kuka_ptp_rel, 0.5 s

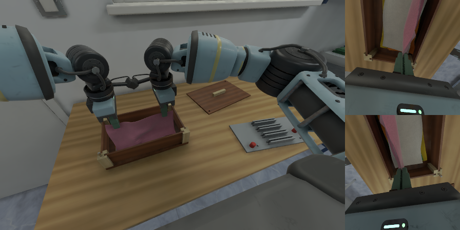R joints 123 25 -91 91 -83 93 154, 522 -100 154, -1 0 -100, 100 4 -1, 2. L joints 141 18 -115 90 -65 75 156, 516 73 156, -1 1 -100, -100 -3 1, 2. Torso joints 417. Base. Head -18 45. Camera 186 -25 486, 67 -22 -71, -31 -95 0

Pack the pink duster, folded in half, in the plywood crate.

R: PTP_REL {A1 -2.66, A2 -3.28, A3 -1.25, A4 -8.88, A5 -2.37, A6 -1.90, A7 -5.75}
R: GRIP(0.0)
L: PTP_REL {A1 -4.59, A2 -2.45, A3 -0.94, A4 -8.47, A5 -1.35, A6 -0.47, A7 -5.14}
L: GRIP(0.0)
